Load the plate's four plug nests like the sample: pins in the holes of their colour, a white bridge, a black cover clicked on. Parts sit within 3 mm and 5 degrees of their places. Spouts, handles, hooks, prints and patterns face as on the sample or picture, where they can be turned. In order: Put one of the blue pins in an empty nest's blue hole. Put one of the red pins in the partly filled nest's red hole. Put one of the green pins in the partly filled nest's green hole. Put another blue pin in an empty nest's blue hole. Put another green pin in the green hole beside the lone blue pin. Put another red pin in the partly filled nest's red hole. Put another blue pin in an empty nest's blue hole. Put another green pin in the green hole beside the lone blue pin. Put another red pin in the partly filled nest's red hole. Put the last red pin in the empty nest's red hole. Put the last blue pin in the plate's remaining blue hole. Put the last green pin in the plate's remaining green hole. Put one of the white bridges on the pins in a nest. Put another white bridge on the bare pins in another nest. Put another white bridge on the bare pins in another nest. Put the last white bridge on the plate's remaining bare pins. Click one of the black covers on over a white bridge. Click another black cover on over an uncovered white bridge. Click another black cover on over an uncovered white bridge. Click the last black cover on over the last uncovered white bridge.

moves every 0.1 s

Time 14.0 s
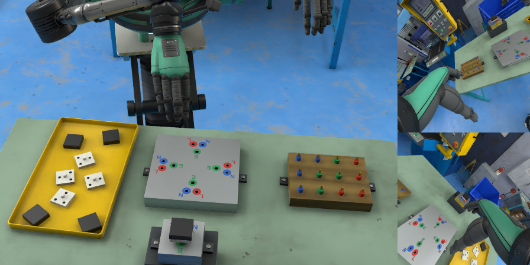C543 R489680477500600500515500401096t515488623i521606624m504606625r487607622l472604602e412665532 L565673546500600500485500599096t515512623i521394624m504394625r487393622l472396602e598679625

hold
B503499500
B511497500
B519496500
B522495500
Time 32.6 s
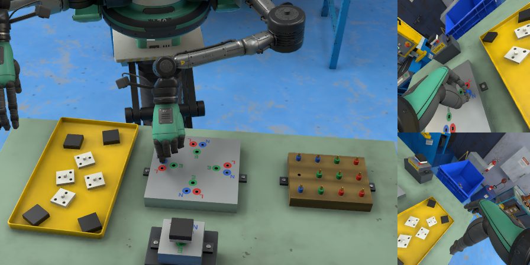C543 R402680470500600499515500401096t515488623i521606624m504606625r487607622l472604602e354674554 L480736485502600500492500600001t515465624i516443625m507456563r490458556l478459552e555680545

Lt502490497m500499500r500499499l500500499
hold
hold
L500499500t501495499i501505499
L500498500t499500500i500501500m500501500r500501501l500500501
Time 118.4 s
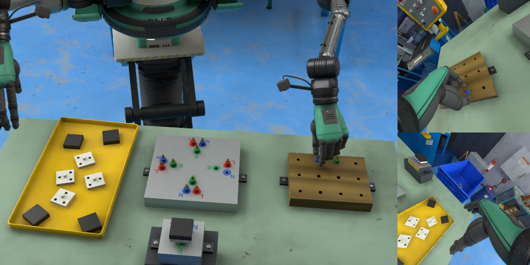C543 R402680470500600499515500401096t515488623i521606624m504606625r487607622l472604602e354674554 L578737489500600500483500599012t515472624i515434626m506456574r490460566l479461560e595678594

L500502501t500495500i500507500
Lt500495500i501508500
Lt500495500i501508500
L500500500t500495500i501508499
Lt500495500i501505499
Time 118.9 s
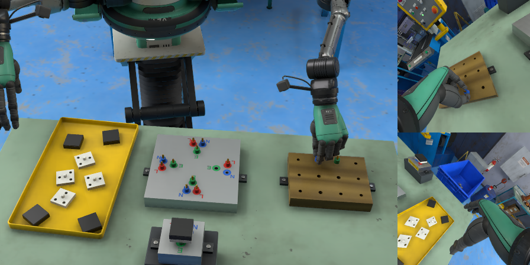C543 R402680470500600499515500401096t515488623i521606624m504606625r487607622l472604602e354674554 L578738489500600500483500599002t515466625i516442627m506456574r490460566l479461560e595679594

Lt500497499i501507498
Lt501493498i502510497m500500498r500500498l500499499
Lt501489496i502515495m500500497r500500497l501500497
Lt501488496m500500497
L500499501m500500497r500500497l501500497
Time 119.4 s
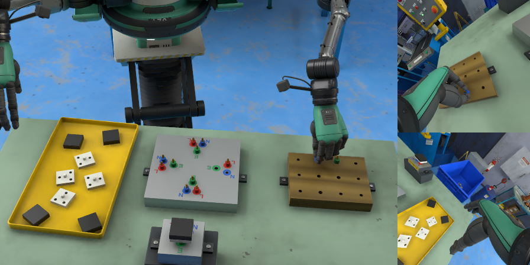C543 R402680470500600500515500401096t515488623i521606624m504606625r487607622l472604602e354674554 L578738489500600500483500599001t515465624i516443626m506456572r490460564l479461557e595679594

L500494501m500500497r500500497
L500488501m500500497l500500498
L500481500m500500497r500500497l500500498
L498476500
L490473498500495500500m500500497r500500497l500499498
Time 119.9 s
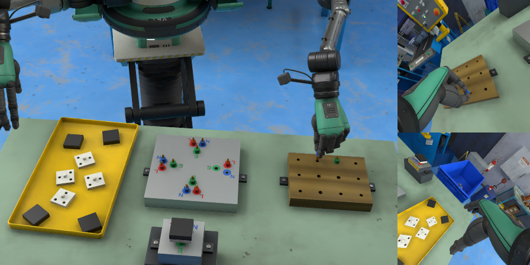C543 R402680470500600499515500401096t515488623i521606624m504606625r487607622l472604602e354674554 L577731489500600500483500599001t515465624i516444626m507456568r491460560l479461554e595677595

L479473496500490499500
L467480494500486499500m500500497r499499498l500499498e493491477
L459488492500483500500e490489471
L456496492500481500500
L456498491500481500500m500499498r500499499l500499499
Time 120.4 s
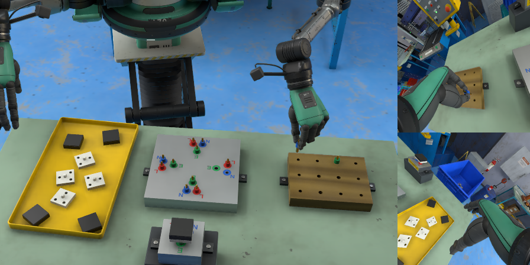C543 R402680470500600499515500401096t515488623i521606624m504606625r487607622l472604602e354674554 L561723486500600501459500591001t515466624i516444626m507456564r490459557l479460552e591673583

L455500492500481500500
L456500492500481500500
L456500492500481500500t502488496r500499499
L456500492500481500500e467496460
L455501492500481500500e462495461
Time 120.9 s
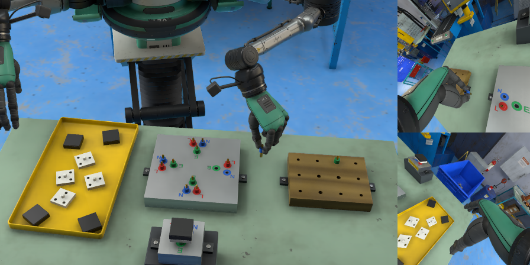C543 R402680470500600499515500401096t515488623i521606624m504606625r487607622l472604602e354674554 L538723481500600501431499573001t515466624i516444626m507455563r490458556l478459551e578672562

L456502492500481500500
L460508493500483500500
L466515494500485500500
L479516496500491500500
L491514498500496500500
